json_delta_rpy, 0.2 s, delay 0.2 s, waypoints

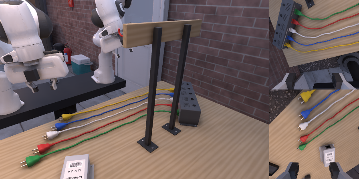R 610 -261 246, 13 11 -99, 63 76 17, 54. L 547 162 298, 32 23 -92, -36 -87 -35, 63. Camera 1253 -411 535, -66 61 -44, 67 74 4

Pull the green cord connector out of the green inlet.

{"right": {"position": {"x": 7.8, "y": 4.3, "z": -20.8}, "rotation": {"roll": 3.6, "pitch": 1.5, "yaw": -35.1}, "grip": 0.60}, "left": {"position": {"x": 77.0, "y": 5.7, "z": -48.7}, "rotation": {"roll": -4.8, "pitch": -7.4, "yaw": 17.5}, "grip": 0.68}}
